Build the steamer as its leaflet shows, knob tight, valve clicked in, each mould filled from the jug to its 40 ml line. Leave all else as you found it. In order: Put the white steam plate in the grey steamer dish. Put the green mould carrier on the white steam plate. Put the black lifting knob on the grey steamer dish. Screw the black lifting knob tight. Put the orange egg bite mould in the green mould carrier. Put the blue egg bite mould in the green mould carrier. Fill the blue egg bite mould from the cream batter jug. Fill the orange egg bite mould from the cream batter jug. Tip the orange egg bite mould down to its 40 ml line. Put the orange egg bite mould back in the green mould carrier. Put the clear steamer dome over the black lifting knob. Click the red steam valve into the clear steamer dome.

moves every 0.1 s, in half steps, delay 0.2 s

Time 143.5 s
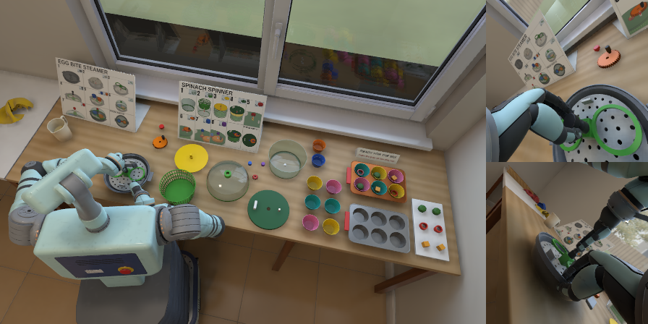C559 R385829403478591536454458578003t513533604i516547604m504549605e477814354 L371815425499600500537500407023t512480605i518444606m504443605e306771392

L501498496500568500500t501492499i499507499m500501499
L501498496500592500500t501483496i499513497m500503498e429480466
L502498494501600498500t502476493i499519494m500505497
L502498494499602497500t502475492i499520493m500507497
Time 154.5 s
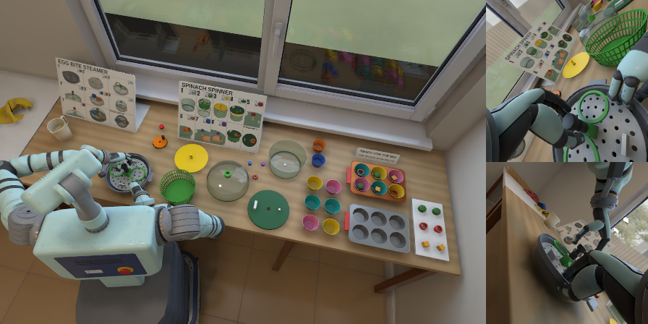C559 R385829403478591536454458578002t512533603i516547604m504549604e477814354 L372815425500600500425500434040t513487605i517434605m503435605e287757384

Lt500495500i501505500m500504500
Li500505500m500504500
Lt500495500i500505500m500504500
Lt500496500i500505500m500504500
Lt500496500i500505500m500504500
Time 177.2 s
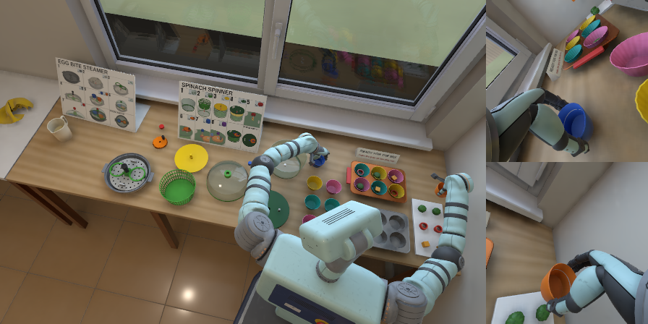C559 R723800392500600500583500556058t513505604i518576605m503575605e678768309 L600830445500600500405500468064t513499605i517419607m503425605e523763396

Lt500488500i500505501
Lt500492500m500503500
Lm500506499
hold
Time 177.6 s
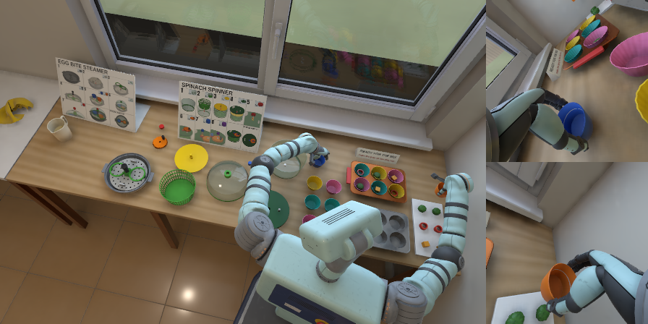C559 R723800392500600500583500556058t513505604i518576605m503575605e678768309 L600830445500600500405500468062t513495605i517418606m503423605e523763396

Lt500494500
Lt500493500i500498499m500504500
hold
hold
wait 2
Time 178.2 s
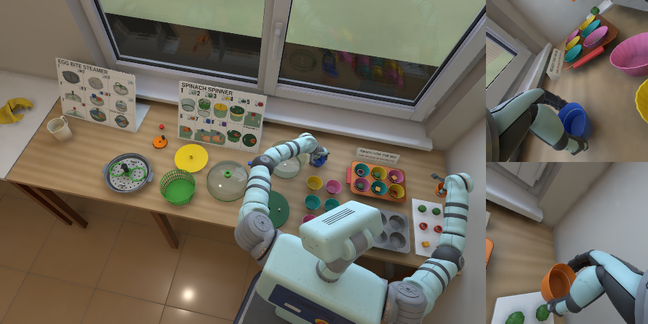C559 R723800392500600500583500556058t513505604i518576605m503575605e678768309 L600830445500600500405500468061t513496605i517420607m503425605e523763396

hold
R497482497496500499500 L497472495
R496470499492500497500 L501448490
R496474499 L509436467
L517436444
L523436432e485446512
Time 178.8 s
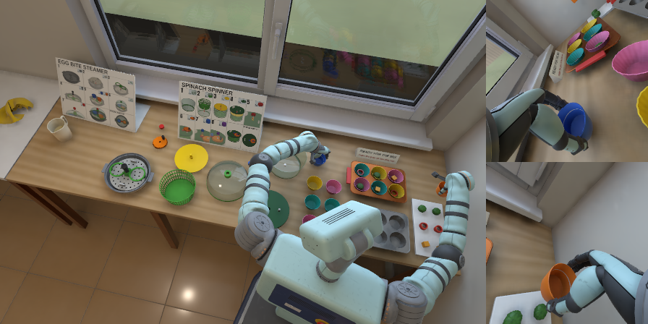C559 R723796392501600496583501556058t513505604i518576605m503575605e678766311 L601823444500600500405500468061t513496605i517420607m503425605e519758398

L527438425
L529440421498500499500
L528440423
L525442426
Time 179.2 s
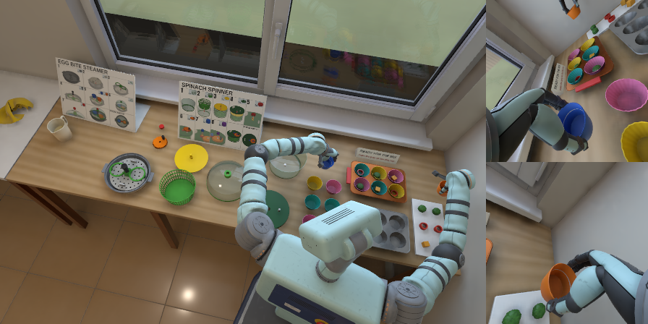C559 R723796392501600496583501556058t513505604i518576605m503575605e678766311 L606812431500600501405500468061t513496605i517420607m503425605e517748400

L521446431
L517458444
L513470460
L507484479
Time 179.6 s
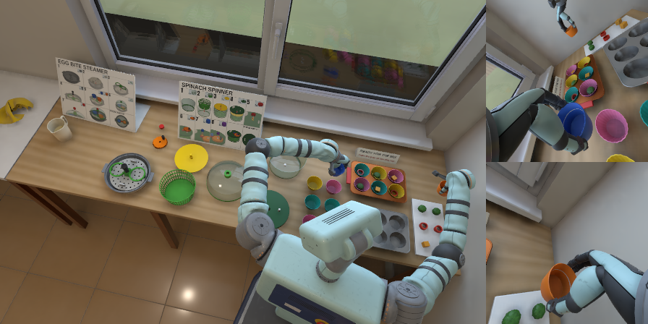C559 R723796392501600496583501556058t513505604i518576605m503575605e678766311 L612800415500600500405500468061t513496605i517420607m503424605e517739400

L500494494t499494501m501505500
hold
hold
hold
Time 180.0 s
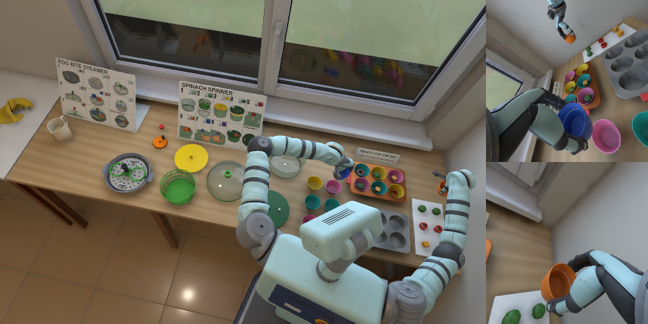C559 R723796392501600496583501556058t513505604i518576605m503575605e678766311 L614796410500600500405500468061t513496605i517419607m503424605e519737400

hold
B500501500
B499504500
B498509500
B496513500
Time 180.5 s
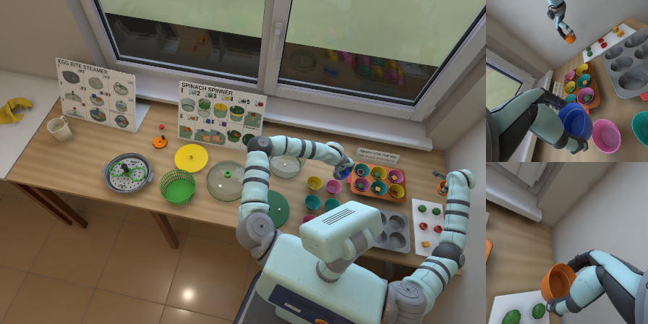C559 R723796392501600496583501556058t513505604i518576605m503575605e678766311 L614796410500600500405500468061t512496605i517420607m504424605e519737400

B495518500
B494522500
B493527499
B492531499
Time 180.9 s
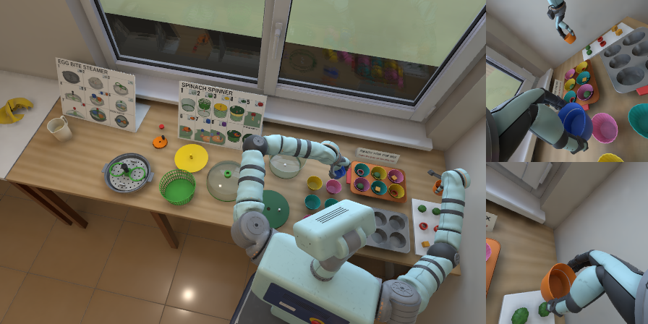C559 R718796393501600496583501556058t513505604i518576605m503575605e672766312 L608796411500600500405500468061t512496605i517419607m504424605e513737401

R496496499 B491535500
B490539500
B489543500
B488546500
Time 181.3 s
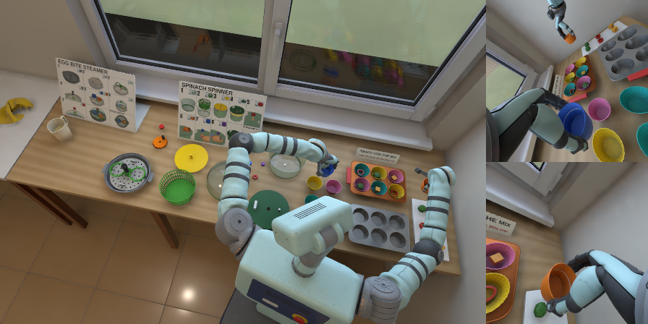C559 R704796395501600496583501556058t513505604i518576605m503575605e659766314 L595796414500600500405500468061t512496605i517419607m504424606e499737404

B487549500
B486553499
B485556499
Ri499495500m501496499 B485559500
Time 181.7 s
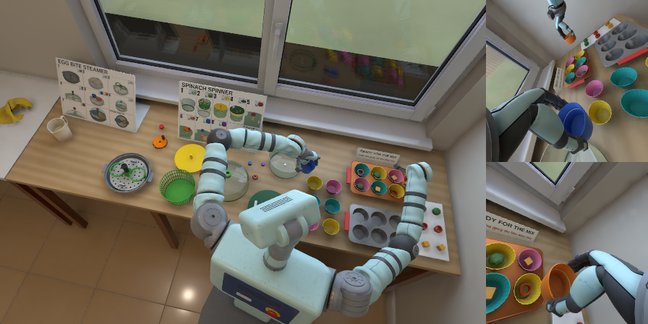C559 R681796400501600496583501556058t513505604i518576605m503575605e632766320 L571796419500600500405500468061t512496605i517419607m504424606e473737409

B484561500
B483563499
B483565499
B483567500
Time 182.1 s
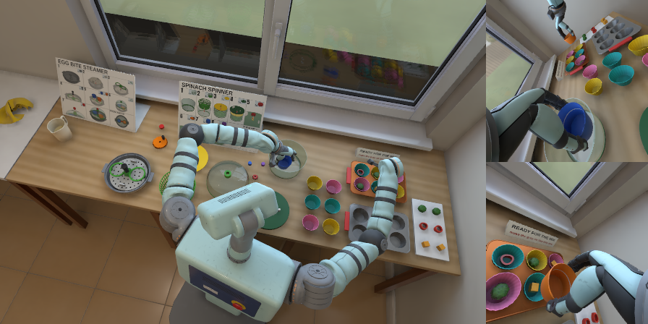C559 R658796405501600496583501556058t513505604i517575605m504575605e612766324 L548796424500600500405500468061t512496605i517419607m504424606e453737414

B482569500
B481570499
B481570499
B482571500
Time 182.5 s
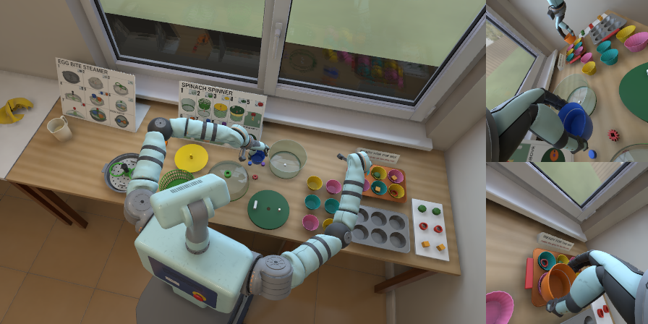C559 R628796411501600496583501556058t513505604i517575605m504575605e582766330 L519796430500600500405500468061t512496605i517419607m504424606e423737420

B482571500
Lt501494500 B481572499
B481571499
B482570499
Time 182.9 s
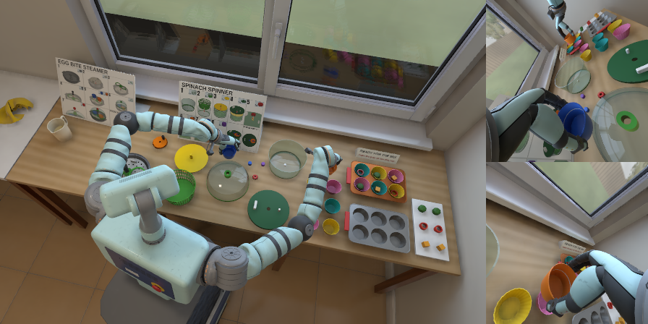C559 R596796417501600496583501556058t513505604i517575605m504575605e551766337 L487796436500600500405500469061t512496605i517419607m504424606e392737427

B482570500
B482568500
B482566499
B483565499
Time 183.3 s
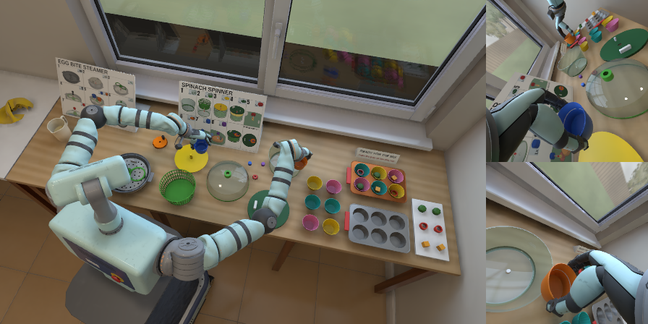C559 R565796424501600496583501555058t513505604i517575605m504575605e519766343 L455796443500600500405500469061t514495605i517419607m504424606e360737434

B483563500
B484561500
Lt499494500 B485559499
B486556499
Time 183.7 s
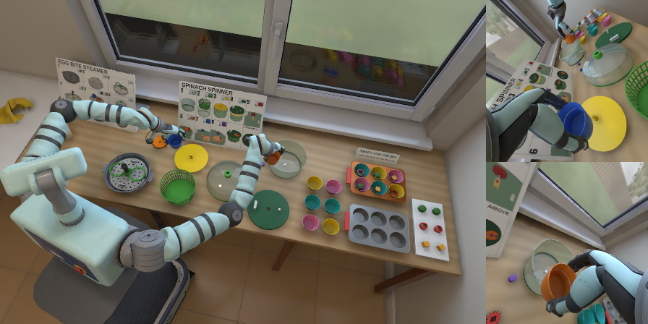C559 R535796430501600496583501555058t513505604i517575605m504575605e490766349 L426796449500600500405500469061t514495605i517419607m504424606e331737440

B486552500
B487549500
B488546500
B489542499
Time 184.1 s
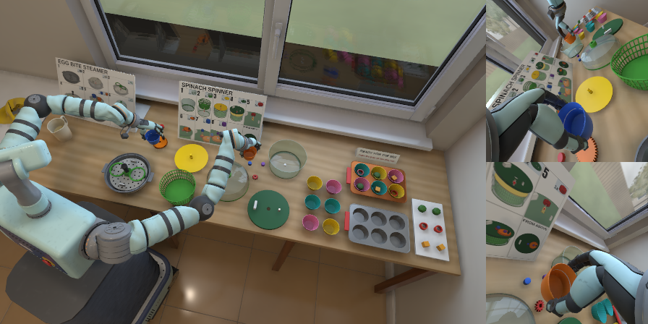C559 R510796435501600496583501555058t513505604i517575605m504575605e465766354 L401796455500600500405500469061t513495605i517419607m504424606e306737445

B490538499
B491534500
B492530500
B493526500
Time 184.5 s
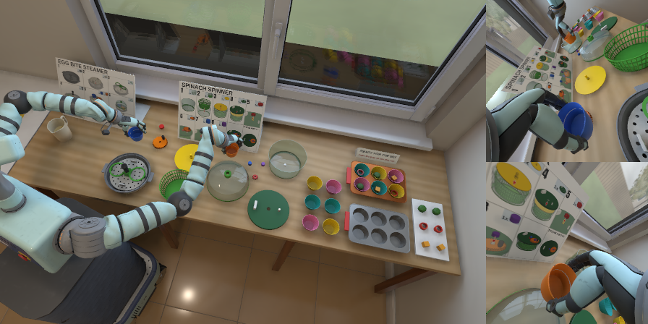C559 R491796439501600496584501555058t513505604i517575605m504575605e446766358 L382796459500600500405500469061t513495605i517419607m504424606e288737450

B494522500
B495517500
B497513500
B498508500
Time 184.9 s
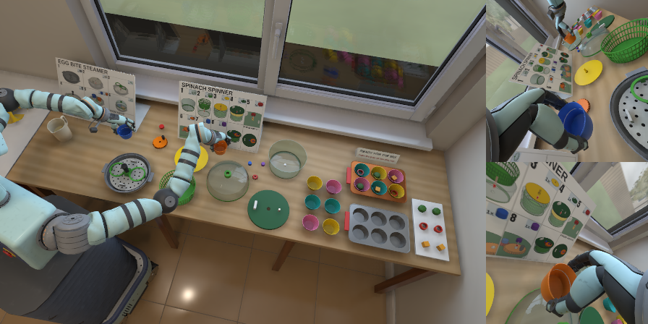C559 R479796442501600496584501555058t513505604i517575605m504575605e434766361 L370796461500600500405500469061t513495605i517419607m504424606e275737452

hold
hold
hold
hold
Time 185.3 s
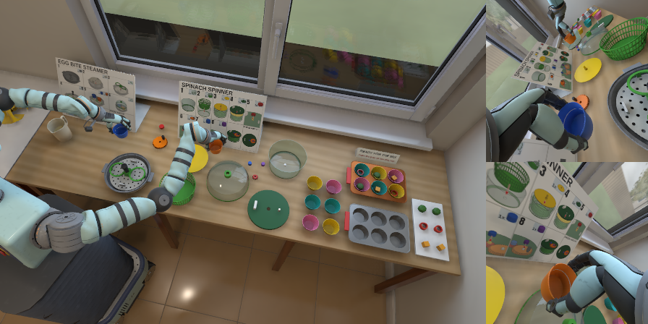C559 R475796442501600496584501555058t513505604i517575605m504575605e430766362 L366796462500600500405500469061t513495605i517419607m504424606e272737453

hold
hold
L493502483500490500500
L491508465500480500500t498494500i501499500
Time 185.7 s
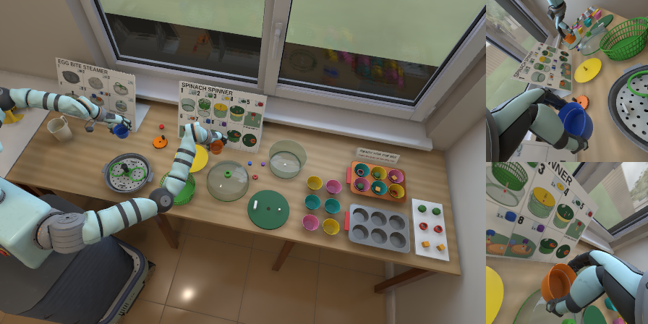C559 R476796442501600496584501555058t513505604i517575605m504575605e430766362 L367796462500600500405500469061t513495605i517419607m504424606e272737453

L487514445500468500500
L482520428500458500500t499495500i500501500m500505500
L478524415500450500500
L476526408500444500500
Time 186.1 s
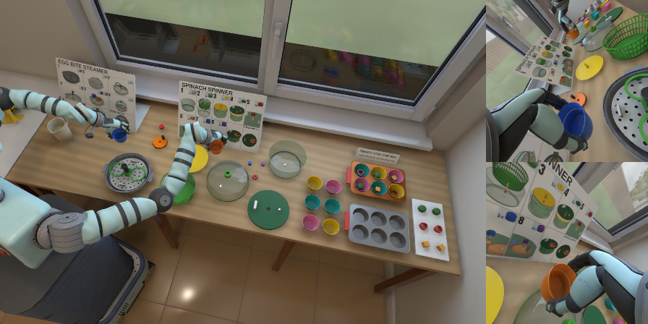C559 R476796442501600496584501555058t513505604i517575605m504575605e430766362 L365798455500600500410500456061t512495605i518418607m504424606e272736453

L478526415500446500500
L482524428499452502500
L486528447499466502500
L489532463500480500500
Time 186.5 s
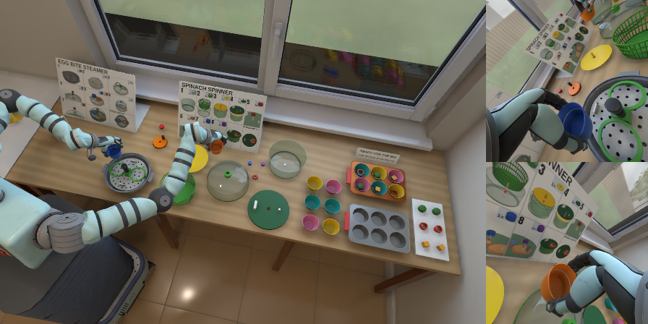C559 R476796442501600496584501555058t513505604i517575605m504575605e430766362 L360804437501600500434501425060t512495605i517420607m503424606e281738452

L494538481500490500500
L496542494
L496526499
hold
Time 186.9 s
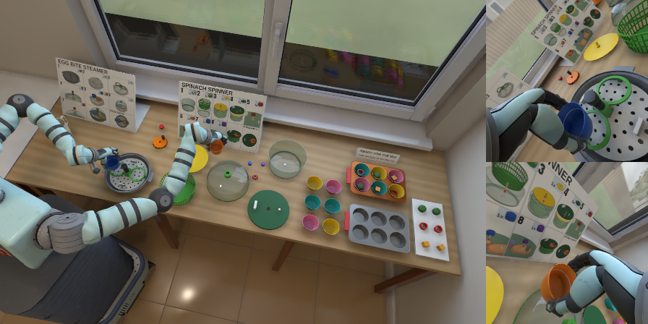C559 R476796442501600496584501555058t513505604i517575605m504575605e430766362 L359812428500600500449500414060t512495605i517420607m503424606e289742449

hold
hold
hold
hold
L497498501
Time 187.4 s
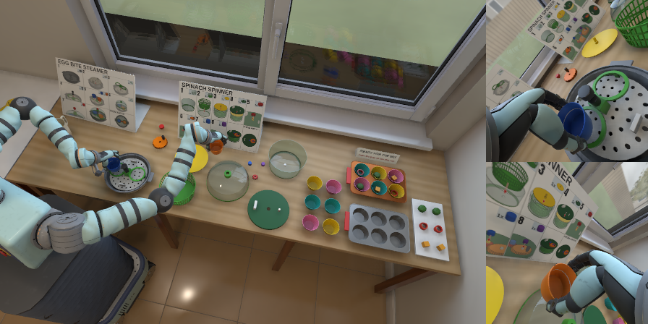C559 R476796442501600496584501555058t513505604i517575605m504575605e430766362 L359816428500600500449500414060t512495605i517420607m503424606e290745449

hold
hold
Lt501495500
Rt501509500i500496501m500496500
hold
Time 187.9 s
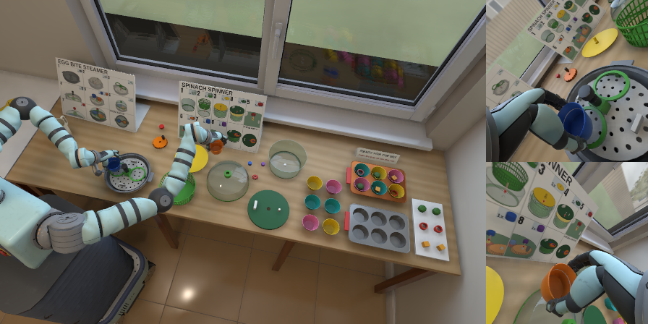C559 R476796442501600496584501555058t513505604i517575605m504575605e430766362 L359816429500600500449500414060t512495605i517420607m503424606e290745449

L499498496503500499500
L500500494505500497500
L500502494
L501504496
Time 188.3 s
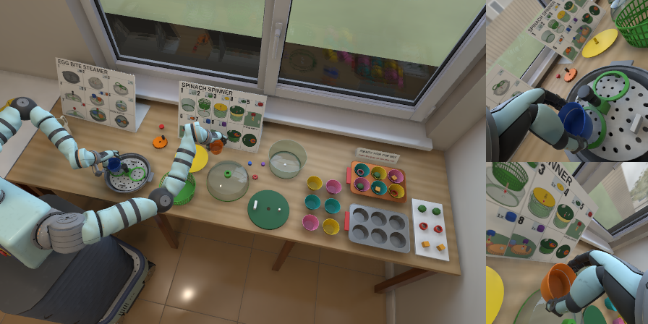C559 R476796442501600496584501555058t513505604i517576606m504575605e430766362 L359816428500600501449501414060t513495605i517420607m503424606e290745449

L501506498
L498508499
L498508499
L501506498
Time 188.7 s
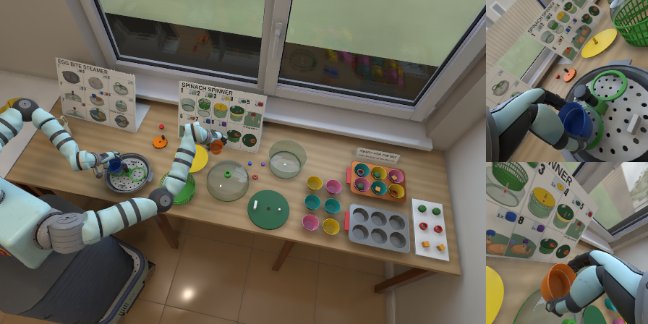C559 R476796442501600496584501555058t513505604i517576606m504575605e430766362 L359818428501600502449502414060t513495605i517420607m503424606e291747448

L501506498
L501508498
L501508498
L499508497
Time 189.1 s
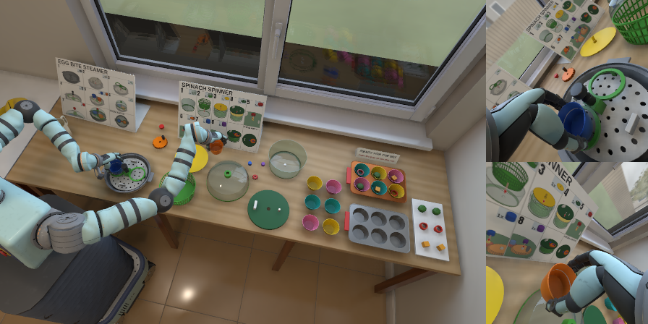C559 R476796442501600496584501555058t513505604i517576606m504575605e430766362 L360820428501600502449502414060t513495605i517420607m503424606e292749448

L499508497
L498508499
L498506499e505502497
L498504499
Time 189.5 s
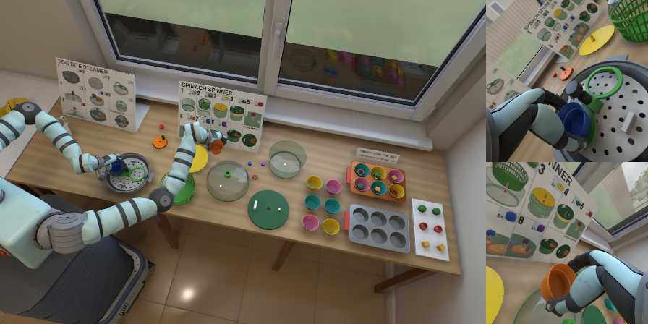C559 R476796442501600496584501555058t513505604i517576606m504575605e430766362 L360823427501600502449502414060t513495605i517420607m503424606e292751448

Rt499509500i500495500 L498502499
L499502497
L497502497
L496500499
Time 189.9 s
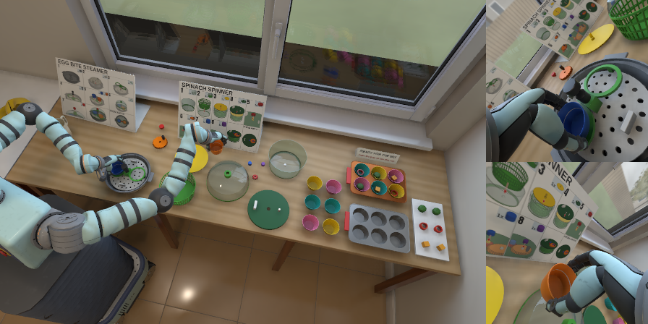C559 R476796442501600496584501555058t513505604i518576606m504575605e430766362 L360824428501600502449503414060t513495605i517420607m503424606e293751447

Lt499494500i500501500m500506499
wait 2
Lt500497500m500503500
Lt501500500i500499500m500500501
Lt500501500i500498500m500499500
Lt500502500i500498500m500498500
Lt500503500i500498500m500498500
Lt500504500i500498499m500497500
Lt500508500i500496499m500493500
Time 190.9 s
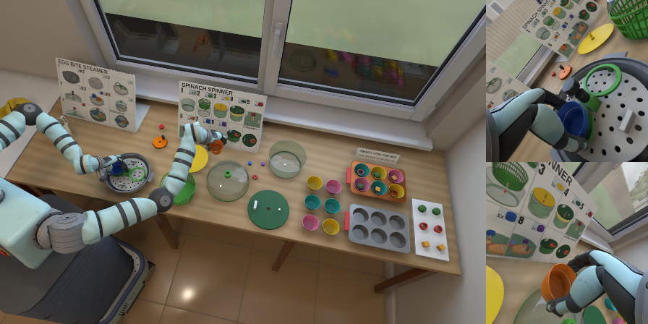C559 R476796442501600496584501555058t513505604i518576606m504575605e430766362 L360825428501600502449502414063t513496605i518417606m503423606e293751447

Lt500507500i500494498
Rt501509500m500496500 Lt500505500i500493498
Li500496499
hold
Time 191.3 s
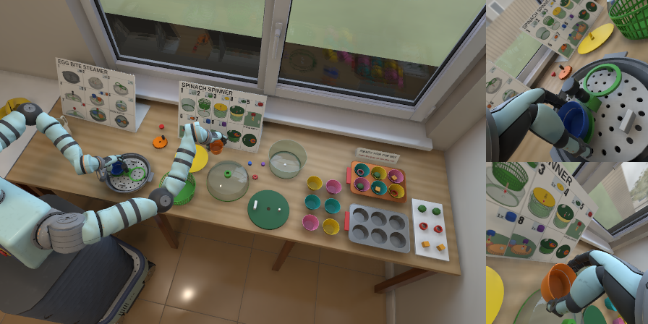C559 R476796442501600496584501555058t513505604i518576606m504575605e430766362 L360825428501600502449502414076t513504605i518414605m503416606e293751447

Li500501501
Li500502501
Li500503501
hold
R481498494500496500500 L496482501
R457500490500490500500 L493458502i500501500
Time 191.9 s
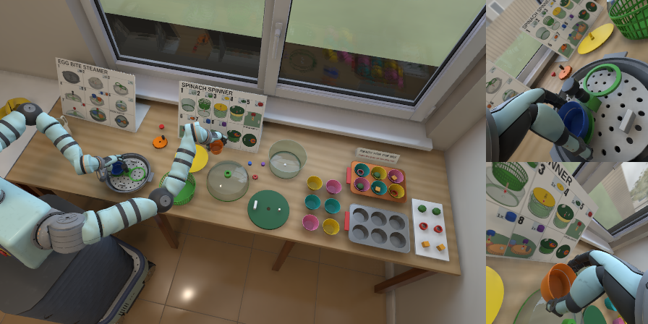C559 R476796442501600496584501555058t513505604i518576606m503575605e430766362 L360825428501600502449502414078t513506605i518414605m503415606e293751447

R431502485500484500500 L475450517498508499500
R410506478500478500500 L449460538492518497500t500502500i500499500m500498500
R396508476500476500500 L429470554489526494500t500505499i500495499m500495500
R392508476500474500500 L420478562487530494500e359470518
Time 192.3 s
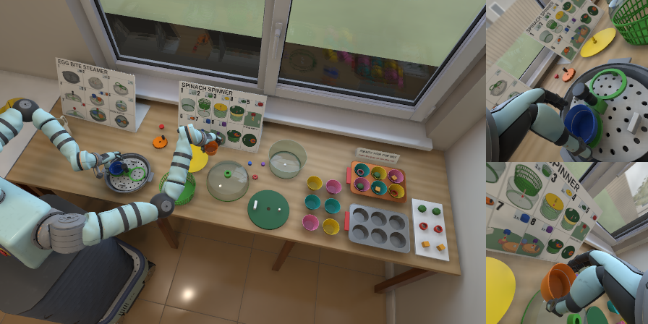C559 R468797440502600496579501561058t513505604i518576606m503575605e430771357 L358818429501600502447502415077t513505605i517416606m503415606e289747449

R392508476499474502500 L418480563487530496500e364462503
R394510475499474502500 L418480563489530496500e375456490
R396510476499474502500 L420480562489530496500
R396510476497474501500 L420480562487532496500
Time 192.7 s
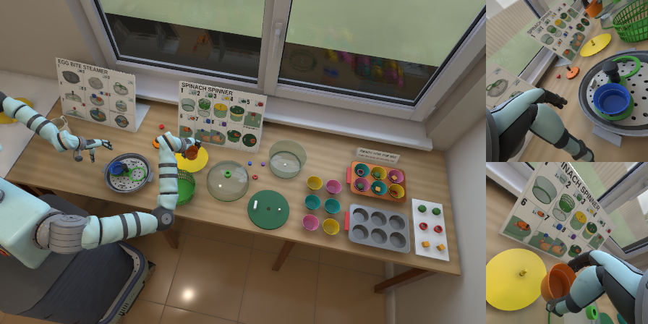C559 R445800435503600497566500575058t513505604i518576606m503575605e430780348 L342813442504600492430497429080t513510603i517412605m503411606e259739453

R400510477497474501500 L423480559487530494500
R404508478499476502500 L428482556489528494500
R406508479499476502500 L430482559491526497500e455488478
R402510478499476502500 L428480562491528495500
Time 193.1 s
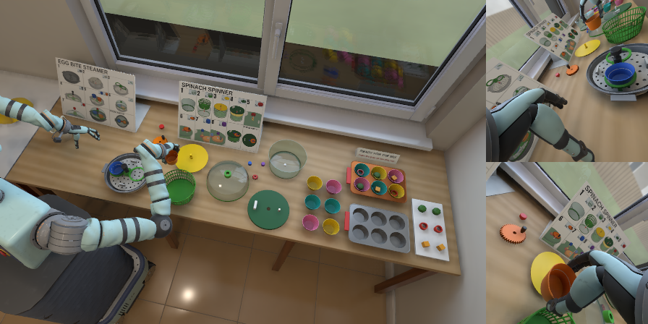C559 R423802430504600497551500586058t513505604i518576606m503575605e427786344 L325809455505598482415495447080t513510603i517412605m503411606e238729448

R396512476499474502500 L425480561487532494500
R396508478499474502500 L423476560487532494500
R404512478497476501500 L423478559487532494500
R426524481497482501500 L426478557487532494500e504540506
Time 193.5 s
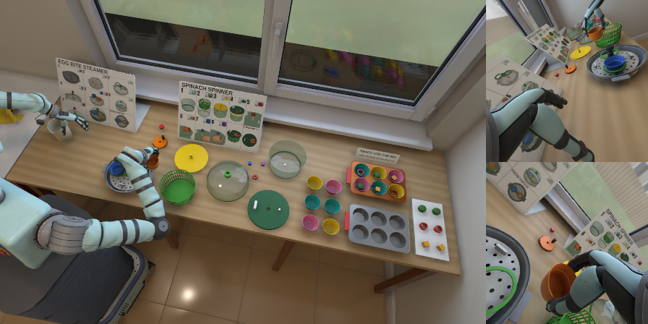C559 R402805426504600498534500594058t513505604i518576606m503575605e424792344 L308806470504596473406494466080t513510603i517412605m503411606e226731443

R452534486499488502500 L428478558487532494500e517550512
R477540492 L430480557489530496500e532566519
R495538496500498500500 L439484549491526497500e542574520
R501518498 L454490535492518497500e543562517
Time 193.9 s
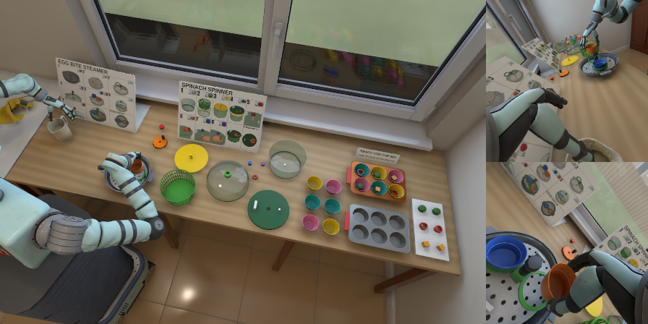C559 R385810422504600498521501598058t513505604i518576606m503575605e419796344 L291801483502593463401498490080t513510603i517412605m503411606e226739443

L470494520496512501500e538540513
R501498496 Le524520510
L501496496
L504496495499500502500
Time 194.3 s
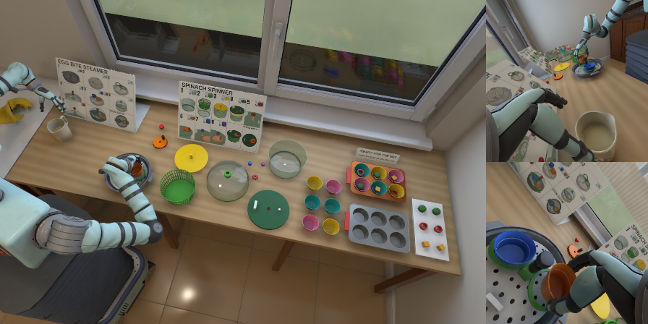C559 R384816422504600498520501598058t513505604i518576606m503575605e418798342 L279799492499591458400501505080t513510603i517412605m503411606e233752446

hold
hold
R501496498
hold
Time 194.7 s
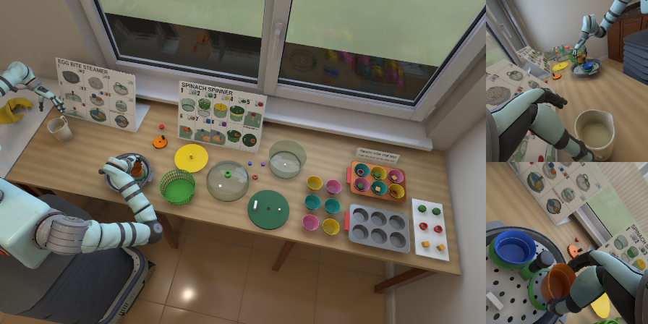C559 R384816422504600498520501598058t513505604i518576606m503575605e418798342 L279799492498591458400500505080t513510603i517412605m503411606e234752446

L504496495
hold
L502496494
hold
hold
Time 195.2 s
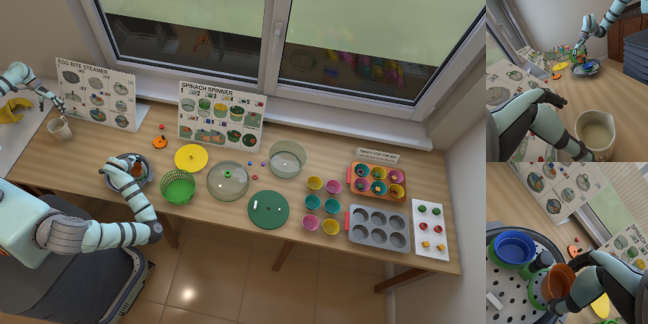C559 R384816422504600498520501598058t513505604i518576606m503575605e418798342 L280799492497591458400500506080t513510603i517412605m503411606e234752446

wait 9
R503498499502500501500
R505498497505500504500
R506500496
R503504497
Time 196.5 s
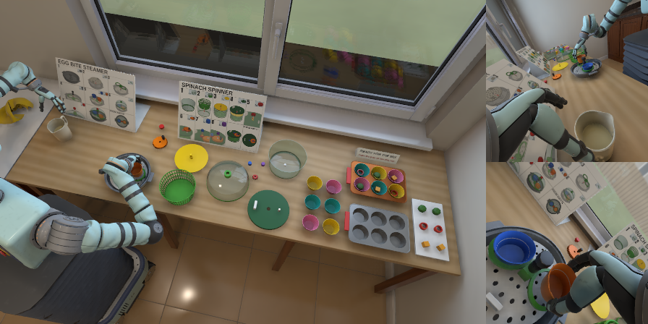C559 R384816422504600498520501598058t513505604i518576606m503575605e418798342 L280799492497591458400500506080t513510603i517412605m503411606e233752446

R499508497502500501500
R496508499 L501496498
R498508499
R499508497
